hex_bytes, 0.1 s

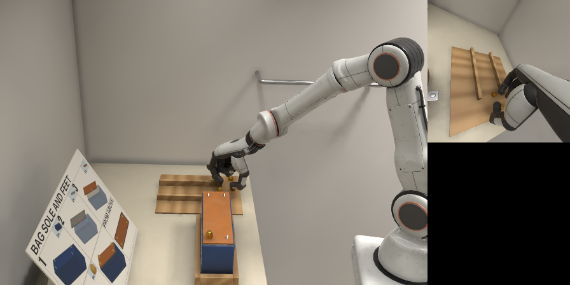R 75 836 1364, 0 100 0, -78 0 62, 13, tips 25 42 154, 25 91 156, 9 62 105, -14 57 94, -30 56 84. Base. Camera 862, 2 45 89, 100 -4 0

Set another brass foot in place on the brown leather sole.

7F781E8008037FB788E76800800800800800800800800800800800800800800800800800800
